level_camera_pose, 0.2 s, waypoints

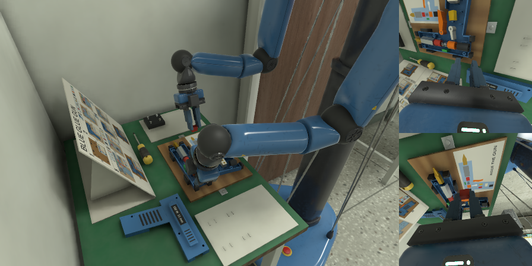R -24 546 733, 16 93 -32, 88 1 47, 21. L -11 564 507, -17 91 38, 29 41 -87, 24. Base. Camera 1432, -1 62 78, 100 1 0
R494636433516593468588501547021 L497641377483591538529541413024 B500500500

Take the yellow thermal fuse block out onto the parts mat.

R491636439518592465589500546011 L500641381479586546556549433024
